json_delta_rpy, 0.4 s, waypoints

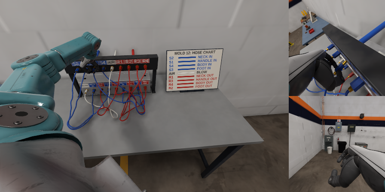R 395 -475 1066, 68 21 -71, 52 -81 26, 16, tips 17 25 106, 17 69 108, 6 43 74. L 386 732 1047, 32 -2 -95, 67 -71 24, 4, tips 21 -33 107, 18 -59 108, 6 -45 62. Base. Head 42 42. Camera 106 57 1449, 55 50 -67, 67 -74 0

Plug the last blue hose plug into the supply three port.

{"right": {"position": {"x": -0.2, "y": -0.4, "z": -0.1}, "thumb": {"thumb_x": -0.2, "thumb_y": -0.8, "thumb_z": 0.2}, "index": {"index_x": 0.1, "index_y": 0.6, "index_z": 0.2}, "middle": {"middle_x": 0.0, "middle_y": 0.0, "middle_z": 0.1}}, "left": {"position": {"x": -2.2, "y": -2.1, "z": 0.1}, "rotation": {"roll": -0.2, "pitch": 0.1, "yaw": 0.1}, "grip": 0.00, "thumb": {"thumb_x": 0.5, "thumb_y": -13.0, "thumb_z": -7.6}, "index": {"index_x": 2.5, "index_y": 12.5, "index_z": -7.4}, "middle": {"middle_x": 0.0, "middle_y": -0.6, "middle_z": -0.8}}, "base": {"forward": 0.0, "left": -0.2, "turn_left": 0.0}, "head": {"pan": -0.1, "tilt": 0.0}}
